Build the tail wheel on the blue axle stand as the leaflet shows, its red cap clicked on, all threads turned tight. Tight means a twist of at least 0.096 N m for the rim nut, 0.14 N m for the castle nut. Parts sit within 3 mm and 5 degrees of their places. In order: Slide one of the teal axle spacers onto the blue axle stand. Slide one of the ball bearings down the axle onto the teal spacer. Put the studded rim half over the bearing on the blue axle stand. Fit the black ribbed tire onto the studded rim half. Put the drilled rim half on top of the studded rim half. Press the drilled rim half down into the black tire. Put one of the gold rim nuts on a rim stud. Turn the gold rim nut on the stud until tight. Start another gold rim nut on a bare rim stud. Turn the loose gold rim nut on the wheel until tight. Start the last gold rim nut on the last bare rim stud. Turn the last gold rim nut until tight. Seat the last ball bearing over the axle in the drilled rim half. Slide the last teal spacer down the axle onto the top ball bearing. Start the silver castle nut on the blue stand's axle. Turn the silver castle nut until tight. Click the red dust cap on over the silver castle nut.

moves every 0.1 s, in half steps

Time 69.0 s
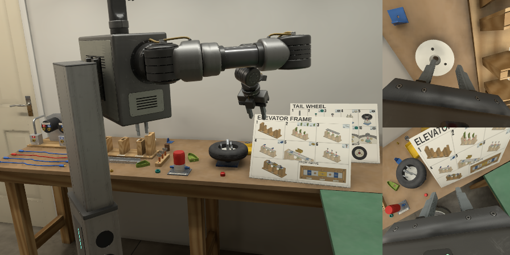C515 R566583578526587543585500447045e575513495 L420640731502600499429500429049e400533685

hold
L500500500502500501500
hold
hold
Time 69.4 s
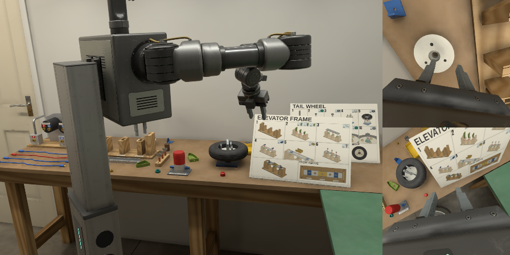C515 R566583578526587542585500447045e575513495 L418640732500600500429500429049e399533685

hold
L500526500
L500550500
L501554498
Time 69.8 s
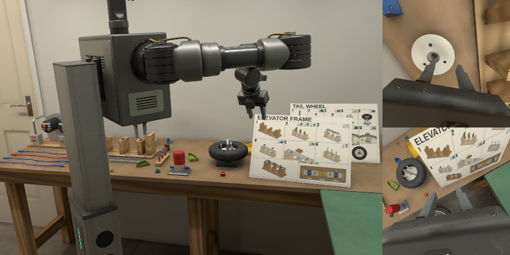C515 R566583578526587543585500447045e575513495 L418645732500600500429500429049e402537684

L500542500
L500532500
L498524499
L501514498
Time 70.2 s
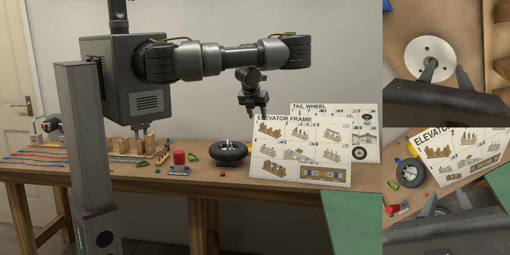C515 R566583578526587543585500447045e575513495 L418652732500600500429500429049e406544683

L501504498500500500460
L500500500500500500460
L500500500500500500460
L500500500500500500490
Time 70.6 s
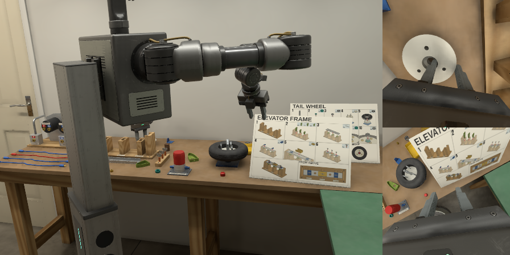C515 R566583578526587543585500447045e575513495 L418653732500600500429500429044e407544682

L500500500500500500490
L500500500500500500490
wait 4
L511478493
L526456483500502500500
L553440468500506500500
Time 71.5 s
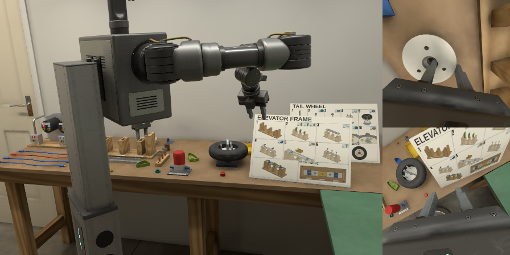C515 R566583578526587542585500447045e575513495 L420649731500600500429500430044e404540684

L575438450500508500500
L592444438501510498500
L600450434501510498500
L603460434498510499500
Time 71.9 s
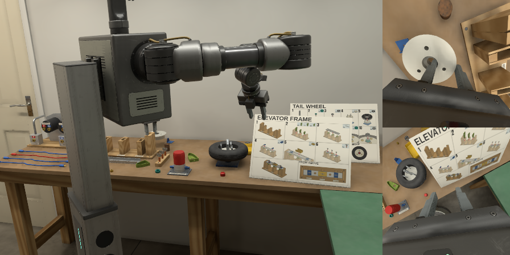C515 R566583578526587542585500447045e575513495 L438638719500600501425500434044e402531685

L605464432498510499500
L606468431500510500500e555482505
L606468431500510500500
L606470431500510500500
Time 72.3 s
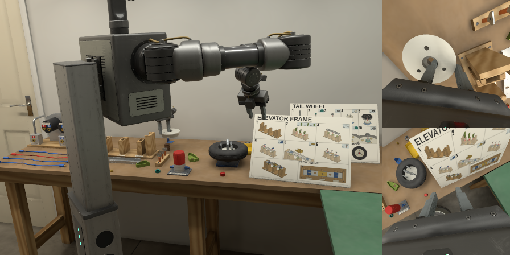C515 R566583578526587542585500447045e575513495 L459632705499600500420499440044e413527686

L607472432500510497500
L605474432498508499500
L605474432500508500500
L606476431501510498500
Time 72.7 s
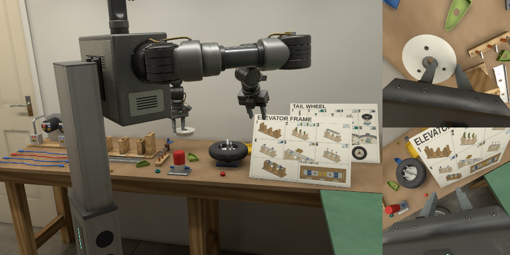C515 R566583578526587542585500447045e575513495 L480627691499600500417499445044e429527684

L609476430501510498500
L607478429501510498500
L610478429500510497500
L606480431501510498500
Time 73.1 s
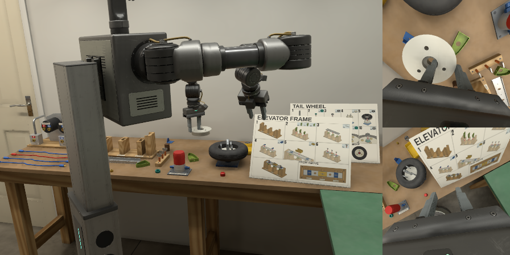C515 R566583578526587542585500447045e575513495 L503623677500600500413500451044e448526678

L606478431501510498500
L602480433501510498500
L594482439500510500500
L574486451500508500500
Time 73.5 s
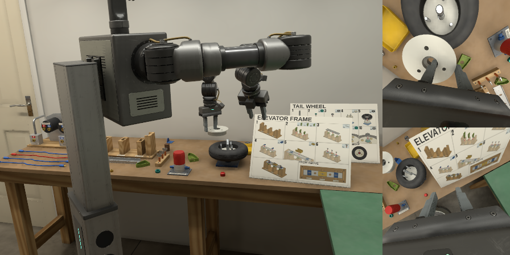C515 R566583578526587542585500447045e575513495 L523619663500600500410500457044e468526667

L554488464500506497500
L526494483
L508496496501502498500
L499498502
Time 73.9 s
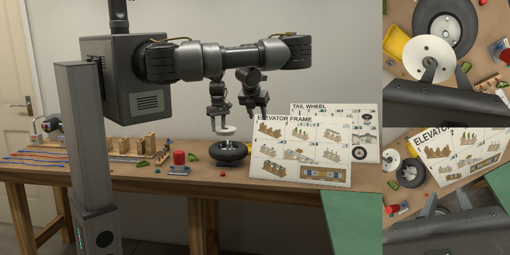C515 R566583578526587543585500447045e575513495 L531618658500600500408500460044e475525661

hold
hold
L503498477
L505498455500498500500
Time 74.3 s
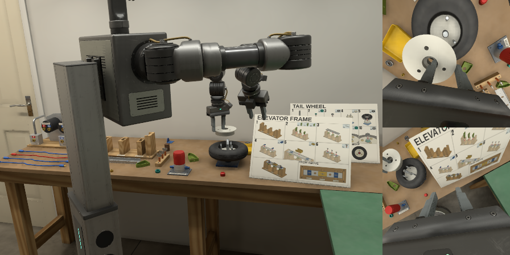C515 R566583578526587542585500447045e575513495 L531618657500600500408500460044e475525661

L504500440
L506500438498496499500e514496488
L505500442e518486486
L504500450
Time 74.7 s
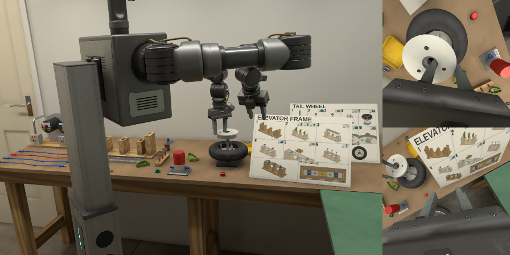C515 R566583578526587542585500447045e575513495 L532619645500600500409500458044e478525658

L504506470
L500514490
L500514500
L499516502
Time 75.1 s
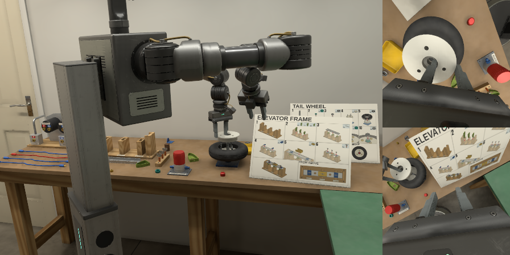C515 R566583578526587542585500447045e575513495 L532621641500600499409500458044e479526656

L500522500
L498526499
L498516499
L500504500501498498500
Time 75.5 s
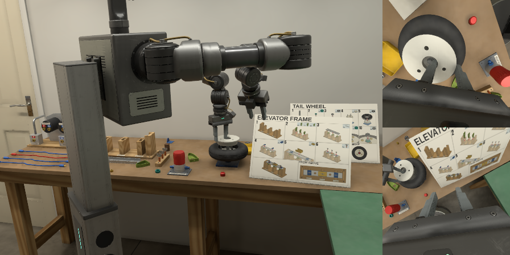C515 R566583578526587543585500447045e575513495 L532626641500600499409500458044e480529655

hold
hold
hold
L500500500500500500510
L500500500500500500505
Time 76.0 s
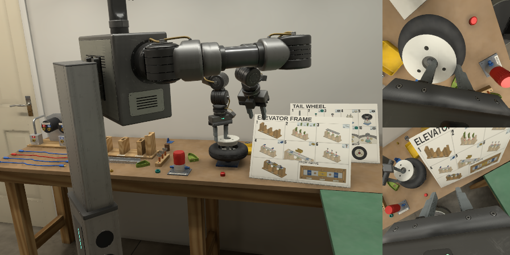C515 R566583578526587543585500447045e575513495 L532626641500600500410500457044e480529655

hold
hold
hold
hold
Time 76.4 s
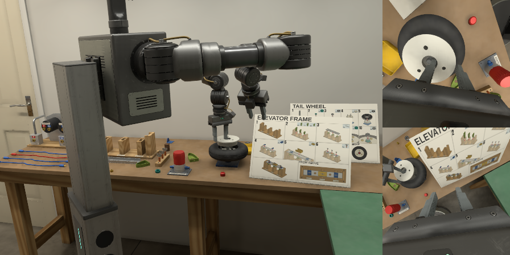C515 R566583578526587543585500447045e575513495 L532626641500600499410500457048e480529655

R495500522501506498500e493488528 L503480502
R488506544505512497485e490480558 L502460504498496499500e494474511
R483526570507518495500e481498589 L499458512492478497500
R476548588508522493500 L497470520485458490500
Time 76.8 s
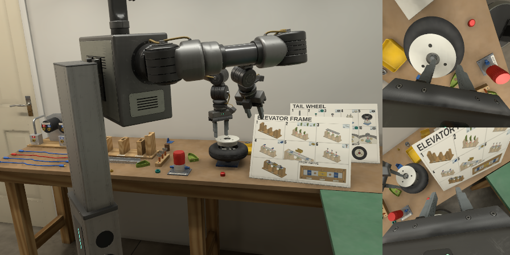C515 R564584585531585543581500441040e573511506 L533619642501600498412500452049e478525658

R472574593507522495500 L491490524480444487500
R474578597508522493500 L495490529481438482500
R474582594508522493500 L494496531484436482500
R474582591508522493500 L494496531486434479500
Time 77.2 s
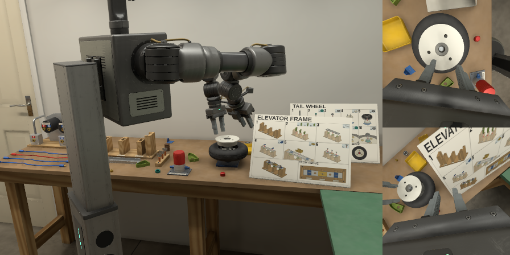C515 R559600605541581541570500429030e564524529 L531618648515598488440500420049e465529669

R474578584506520492500 L491498531487436477500
R478574577506520492500 L490498533489436476481
R482560562506516492500 L488500534493436474500
R487544543505512494500 L488500534497436475500
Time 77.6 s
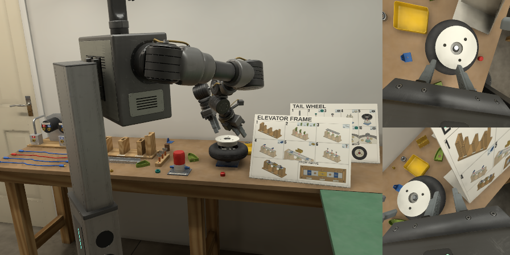C515 R555615621550578538560500420030e550536545 L529617655537593493482500402044e448536677

R494522521502506497500 L489500530500438474500
L490500528503438474500
R501502498 L490502528505436474500
L489502527507436475500
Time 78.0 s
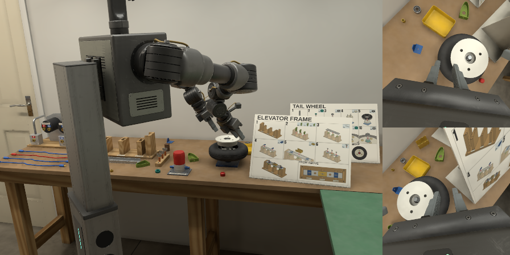C515 R554618624553577537558500418030e546538548 L527618661551585514527500404030e437542679

L489502524509442479500e498524493
L491502521508452483500
L496500512506472489500
L499500502504490495500
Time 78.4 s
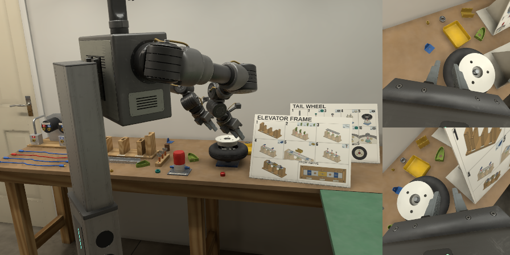C515 R554618624552577537558500418030e546538548 L525618665553577536557499418030e437547677

hold
hold
hold
R509508512500492500500 L505514494500486503500
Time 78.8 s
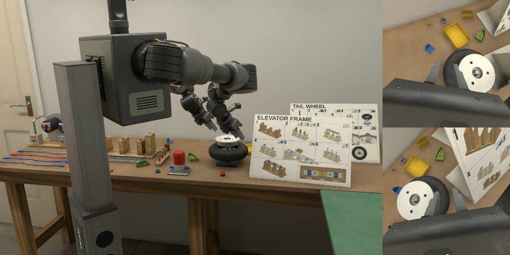C515 R554618624552577537558500419030e546538548 L525618665553576537558499418030e438547677

R514516524500484500500 L507526488500474503500
R519520528500480500500 L508534486500476500500
R519522525502480501500 L506532492500486500500
R509522517 L501520498
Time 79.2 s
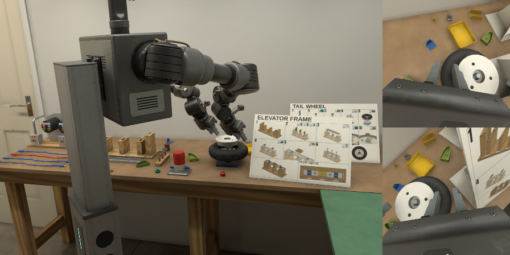C515 R557622629547577543568500426030e547538547 L527624663547577544569500427030e445552672

R501520508500496500500
R493514505 L501500496
R492506507 L506500492
R491500508 L509500489
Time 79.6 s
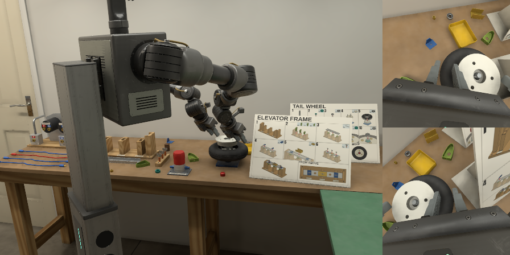C515 R557625631547577544569500428030e546540548 L527625662546577544569500428030e446553672

R494498508 L510500490
R495498506
hold
R492500504
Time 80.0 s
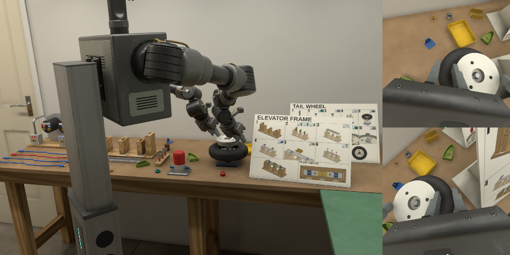C515 R557625631547577544568499427029e545540549 L528625662546577545569500428029e447553671

hold
L504500495
R495498503 L504498495
R495494503 L504494495
R492492501502502501500 L505492497500504500500
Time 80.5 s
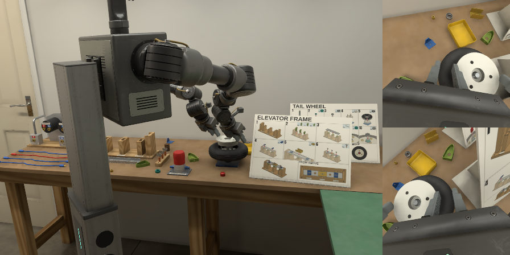C515 R557625631547577544568499427029e545540549 L528625662546577545569501428029e447553671

R488494499502508501500 L508492499498510499500
R484496495502514501500 L512494501498518499500
R482496494502520501500 L515496504498524499500
R479498491502524501500 L518496506500526497500
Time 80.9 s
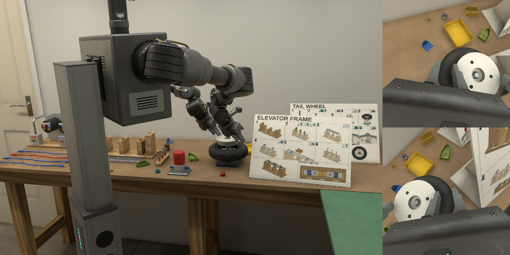C515 R555624630551577539561499421029e542542551 L529624663549577540562501421029e445551673

R481498492502524501500 L519496505500526497500
R482498494502522501500 L519496502498524499500
R484498495502520501500 L516496500497522498500
R487498497502514501500 L512496497497516498500
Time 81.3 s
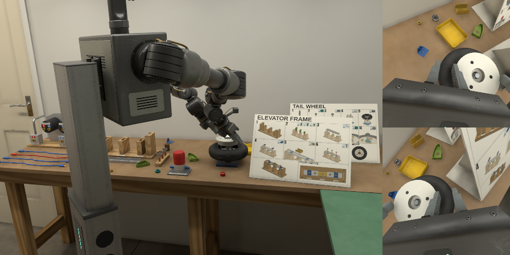C515 R552624628557577530548499412029e537545554 L532624665555577532548501413029e442548676

R490496500
hold
hold
hold
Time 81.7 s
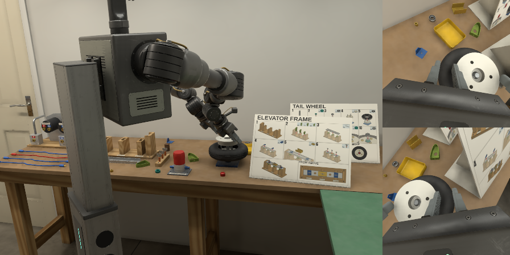C515 R552624627558577528545499411029e535545555 L533624665556577530546501411029e441547676

R495498503
hold
hold
R493498502503504500500 L507496495498506499500
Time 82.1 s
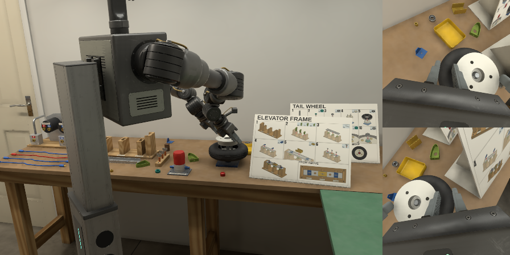C515 R552624627558577528545499410029e535545555 L533624665557577529545501411029e441547676

R492498501503508500500 L511496496498510499500
R490496503502506501500 L510494497500510497500
R493496502502502501500 L504496495
R495500503 L502500494498502499500
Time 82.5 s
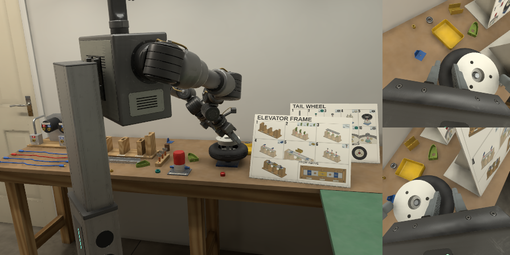C515 R551624627559577526541499409029e533546556 L534624665558577527541501409029e440547676

R496504502 L503506492
R498506503 L503508492
R498508503 L502508491
R495512503 L502510494
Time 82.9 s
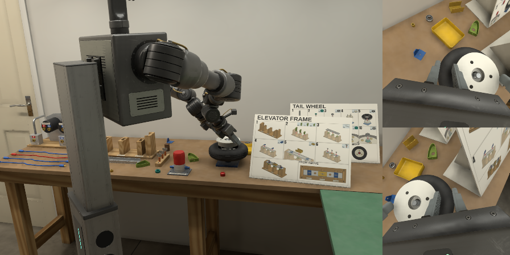C515 R551626627559577526541499409029e533547556 L534626665558577527542501409029e441548676

R495516503 L502514494
R495518503 L502518494
R495520503 L502520494
R495520503 L502520494
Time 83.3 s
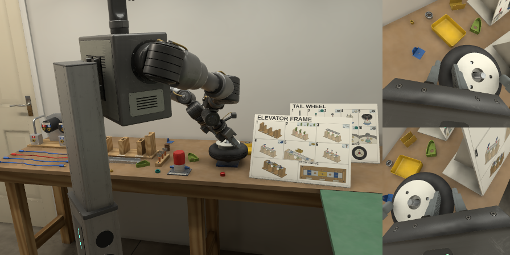C515 R551631627559577526541499409029e532549556 L534630665558577527542501409029e441550675

R496518505 L502518494
R495512503 L501514493
hold
hold
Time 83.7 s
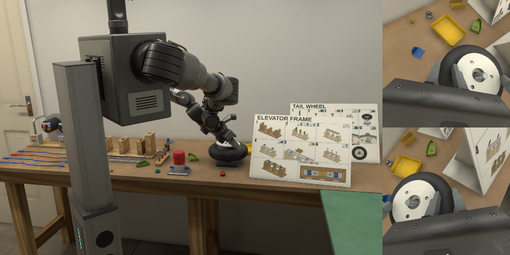C515 R551632627559576526541500409029e531550556 L534632665559576527542500409029e441551674

hold
hold
R495498503
hold
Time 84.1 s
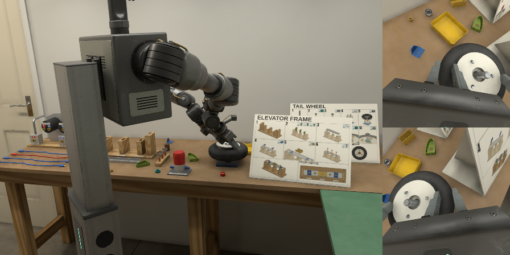C515 R551633627559577526541499409029e531550556 L534633665558577527542501409029e441552674

R496498499 L501496496
R498498496 L500496500
R499498494 L499498502
R502498494 L499498504
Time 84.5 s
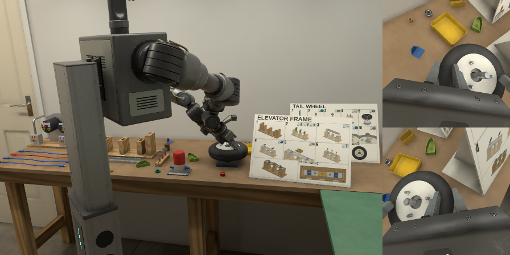C515 R551633626559577526541500409030e532550555 L534633666558577526541500409030e440551674

R503500492 L495500506
R502500494
R502500497 L498500503
R501500498
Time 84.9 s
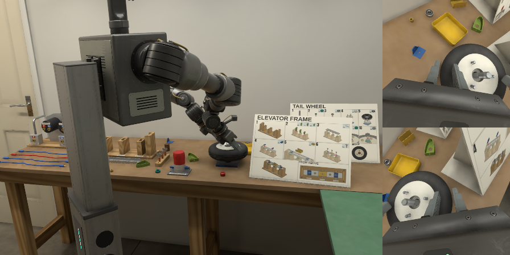C515 R552633626558577527541500409030e533550554 L533633667558577526541500409030e440551675

hold
hold
R499490492e507490501 L494488501e501488506
R497478485 L490478503
R496468476 L485468503
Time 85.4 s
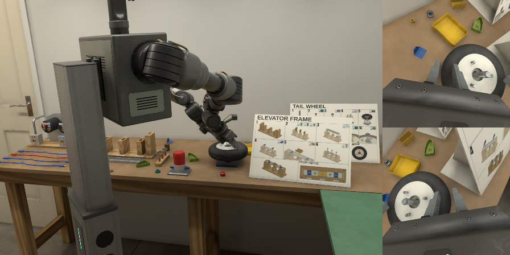C515 R551631624558577527541500409030e535549554 L532631667559577526541500409030e439549676

R497464472500498500500 L477468500499502502500
R505460461501484498500 L451470492498514506500
R516456451502466497500 L419478480494528513500
R527464430502450497500 L388492470495536519500
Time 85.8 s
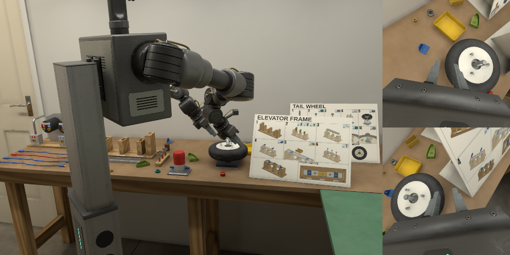C515 R552623617556576534551501414030e546544546 L522625665557580520532500405030e430544680

R530478414501442496500 L376502463495536519500
R534494402502438497500 L370510461495532519500
R534502399504438498500 L367516461497526520503e420476511
R532512398503438500500e570470328 L368520464497522520500e425478507
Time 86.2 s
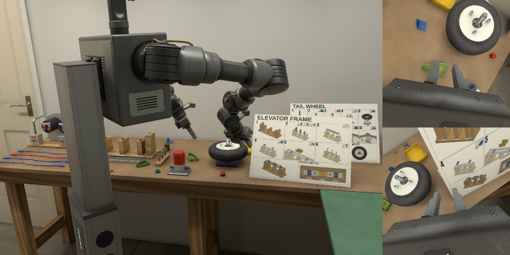C515 R559620598539574555582500442030e568533517 L497626658549587506511500401032e413539684

R530520404506436499500e546510319 L368520464498518519500
R529534415507440498500e521542331 L366522466498512519500
R526540429507448498500e503548367 L366522466499508520500
R516542454506464499500e494540424 L369522465498506519500
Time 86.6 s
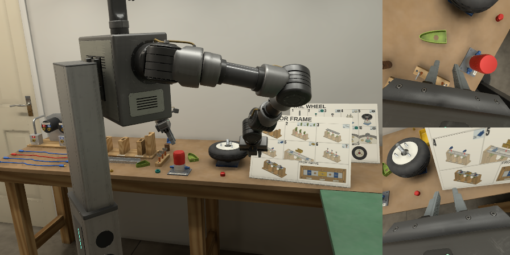C515 R564626581515572568598500479030e573538486 L470630651537593501501500400033e398536684

R509538476503480500500 L370524468499502517500
R502524494 L370526471499498517500
L368526470498494519500
L368524467499490520500
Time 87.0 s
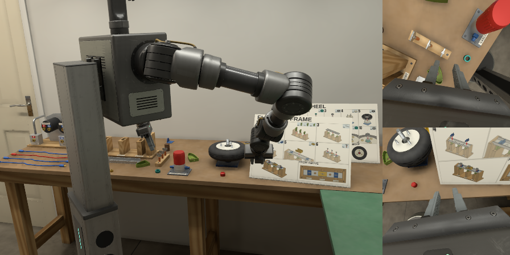C515 R565632578509571570599500488030e573542482 L443635645525597500502500400033e383535681

L371522467499486520500
L372524468498484519500
L371526470498480519500
L373526471498474519500
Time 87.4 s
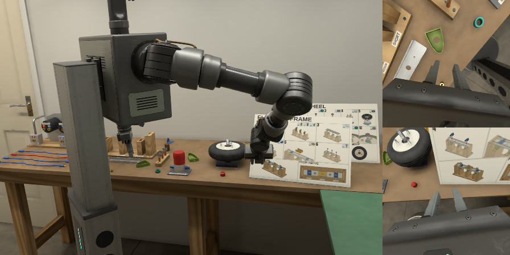C515 R565632577509571570599500488030e573542482 L416640638512599502514500401033e371532677

L383522474496470518500
L405518478496472515500
L434514484496478512500
L465508493
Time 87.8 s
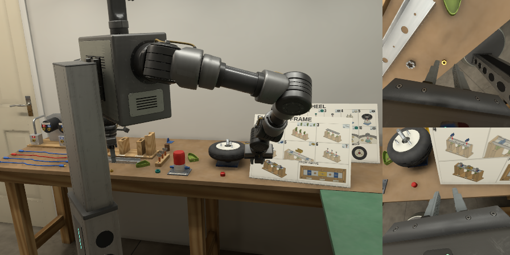C515 R565631578509571570599500488030e573542482 L396644634501600500532500405033e365531674

hold
hold
L501500498500500500500
hold
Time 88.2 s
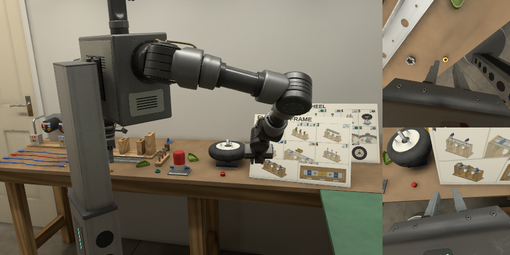C515 R565632578509571570599500488030e573542482 L395645634500600500534500406033e365531674

hold
hold
L499520502
L497540500e525530507
L494550501
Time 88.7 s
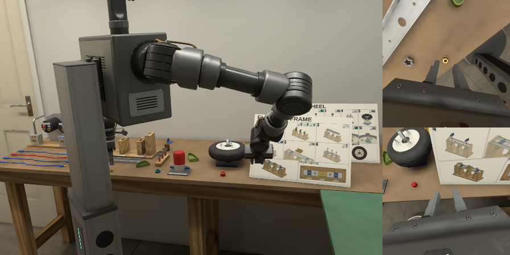C515 R565632577509571570599500488030e573542482 L394649633500600500533500406033e367534674

L498546503
L497540500
L498532499
L498518499
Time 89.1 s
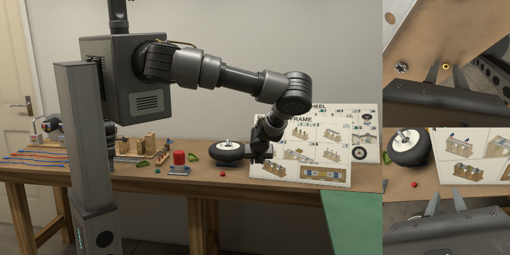C515 R565632578509571570599500488030e573542482 L394657634500600500534500406033e371540675

L500506500500500500467
L500500500
hold
hold
